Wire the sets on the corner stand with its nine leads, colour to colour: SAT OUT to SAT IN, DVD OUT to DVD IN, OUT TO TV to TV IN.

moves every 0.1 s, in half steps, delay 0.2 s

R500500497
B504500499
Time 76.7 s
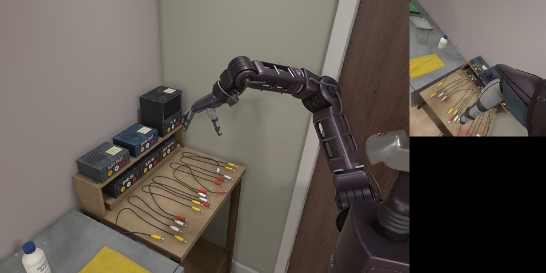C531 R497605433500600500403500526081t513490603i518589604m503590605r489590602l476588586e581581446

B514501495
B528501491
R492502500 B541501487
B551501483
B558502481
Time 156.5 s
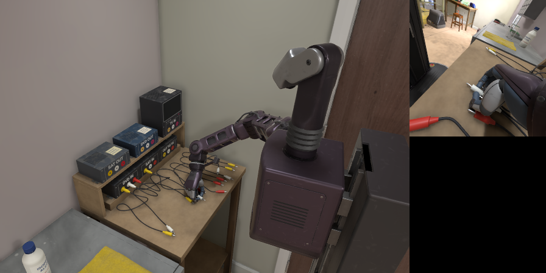C531 R497706470529594481445500416002t515528589i516548590m505537561r492534554l482533549e547628486

R501490498r500500498
R498480499501504498500t501507498i501494498m500500497r500500498l500500498
R495472501505512496500t501505498i501495498r500500498l500500498
R487462506508528491500i501495498m500500498r499500498
R478456513511548486500t500505498m500500498r499500498l500500498
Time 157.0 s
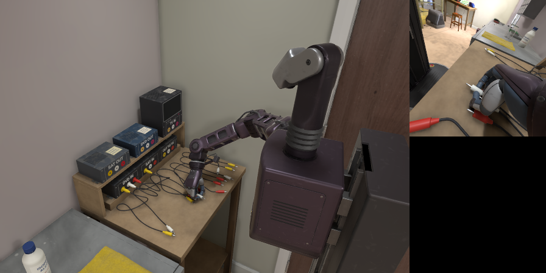C531 R497704471529594481444501417001t515529590i515548591m505537556r492534551l482533546e548627486

R470456519514570480500m500500498r500501498
R463460522513586478500t500506497i501493496l500501499e523460512
R459466527510598480500t501508497i501492496m500501499r500501499l500501499e520462510
R458476528505604484500t502509496i502491495m500501499r500501499
R459486529501604491500t502510495i502490494l500501499
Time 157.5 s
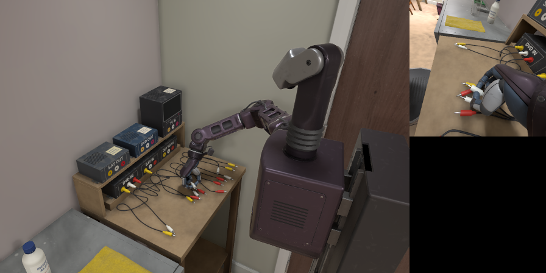C531 R489693475531591474410520461001t514529590i515548591m505537554r492534548l482534544e553619489

R462492529499602495500t502512494i502489493r500501499
R464494525498598499500
R466498522497594501500t502513494i500488493r499501500
R465498523496596500500i500488493
R464500525492600498500
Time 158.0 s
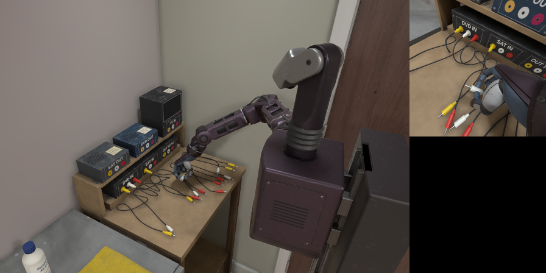C531 R479690482504590456415526546001t514529590i518547591m505538553r492535547l482535543e556614490

R460500528490606497500
R459500527489606498500
R457500526488604500500
R458500524488600500500
R458504524490586501500t504513493
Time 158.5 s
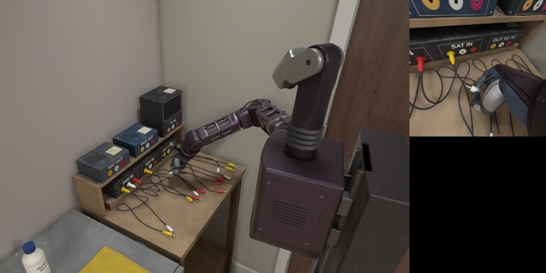C531 R467690490467587462482534593001t513529590i517547591m505538553r491536547l482535543e550618489

R456506523492570502500
R458510519496548502500
R462512517499530502500
R471510513500518500500t504512494i501489494
R482506508500510500500t503508496i500492496
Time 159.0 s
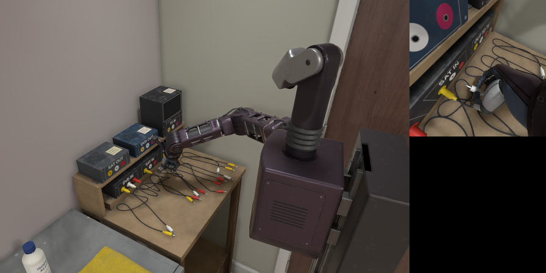C531 R456692496448584483539541583001t514529590i517547591m505538553r491536547l482535543e535625484

R492502502t503506498i500495498
R498500499502502501500
Ri501494497
hold
hold
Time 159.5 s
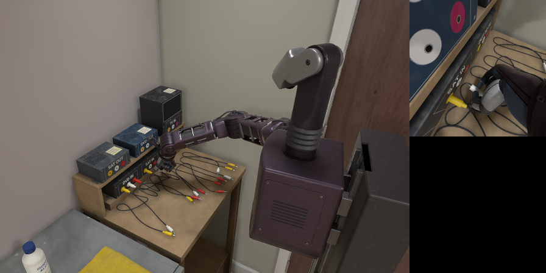C531 R452694499447584487544541580002t516529590i515548592m505538553r491536547l482535543e529627482

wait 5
R501496498
hold
hold
hold
R497498501499494497500t500506497
R493498503499488497500
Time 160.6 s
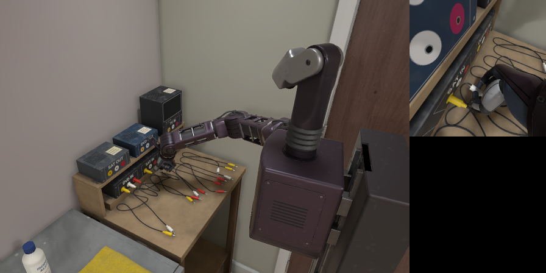C531 R452693499447584487544540580002t516529591i515548592m505538553r491536547l482535543e529627482

R491496504499484497500e493490500
R489496503499484497500
R491496504498488499500
R492498502
R493498503
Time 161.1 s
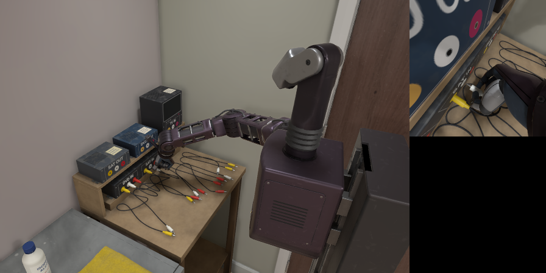C531 R450693499451585480536540584002t516529590i515548592m505538553r491536547l482535543e527625481

R495498501
hold
hold
hold
hold
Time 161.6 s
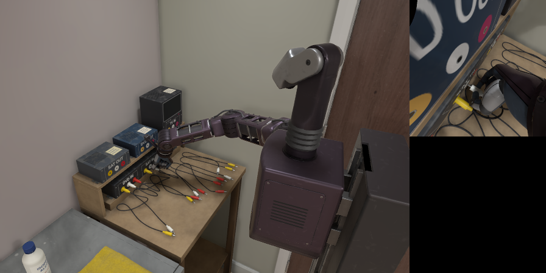C531 R449693500451585479535541584002t515529590i515548592m505538553r491536547l482535543e526625481

hold
R499498497502504504500t501509496i502491494
R499498497505510508500t501511495i503488493
R499498497506514510500t501512494i503488492
R499500497506516513500
R498498499506514510500
R497498501505512508500
